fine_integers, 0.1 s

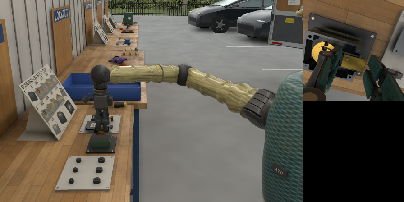R 588 -663 85, 0 0 -100, -40 -92 1, 49. Base. Camera 961 608 660, -41 -85 -33, -90 43 2
58847,-66312,8486,30691,-6455,-40,4900,0,0,0

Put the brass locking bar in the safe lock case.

58835,-66314,8486,30679,-6446,-54,5649,-1,4,0
